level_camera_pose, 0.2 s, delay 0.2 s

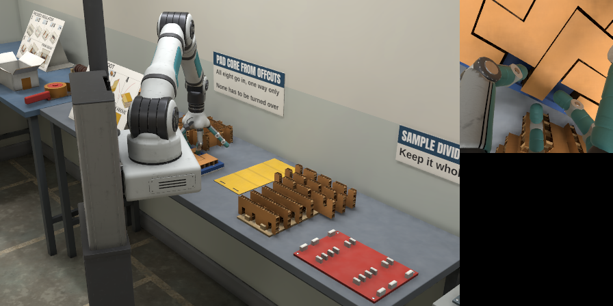R -135 928 2124, -5 100 -1, -32 0 95, 46, tips 0 -31 147, 112 -37 129, 18 25 146, -18 25 147, -113 -36 129. Base. Camera 976, 0 41 91, 100 0 0
R466732781495600499468500595046t500500500i500500500m500500500r500500500l500500500 B500500500

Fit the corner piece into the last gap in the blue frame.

R465715773497600500468500595046
